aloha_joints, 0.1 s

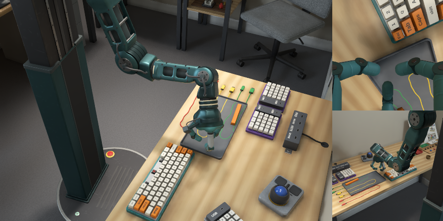R joints 6 13 85 -35 -77 -119, 483 -104 858, 0 -1 -100, -42 91 -1, 28, tips 0 -22 137, 19 11 137, -19 11 136. Torso joints 779. Base. Camera 602 -924 1784, -22 69 -69, 95 30 0
[0.100, 0.224, 1.480, -0.612, -1.342, -2.077, 0.19, 0.000, -0.022, 0.137, 0.019, 0.011, 0.137, -0.019, 0.011, 0.136, 0.779, 0.000, 0.000, 0.000]

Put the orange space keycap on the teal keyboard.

[-0.049, 0.251, 1.445, -0.608, -1.345, -2.065, 0.19, 0.000, -0.022, 0.136, 0.020, 0.011, 0.137, -0.020, 0.011, 0.136, 0.779, 0.000, 0.000, 0.000]
